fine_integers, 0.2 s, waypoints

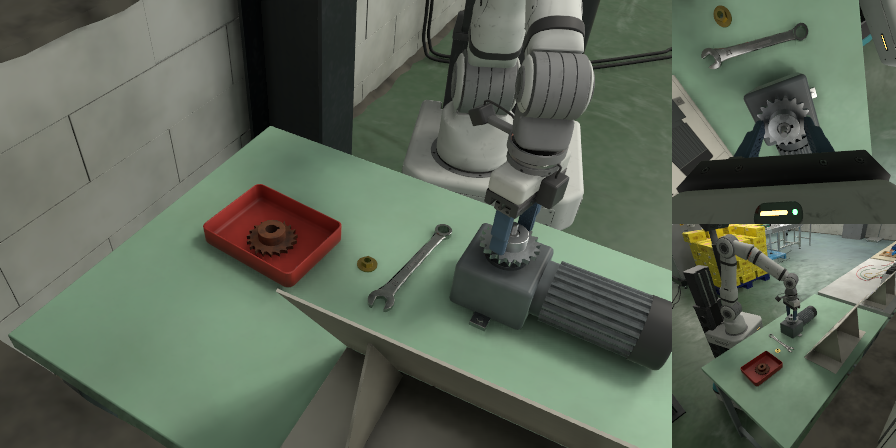R 470 69 124, -1 0 -100, -86 52 1, 56. Camera 1118 -13 686, -72 -18 -67, -26 97 1
46975,6878,12383,15441,-27298,-73,5601

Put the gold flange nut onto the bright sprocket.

47013,6372,15064,16149,-26883,-71,5001
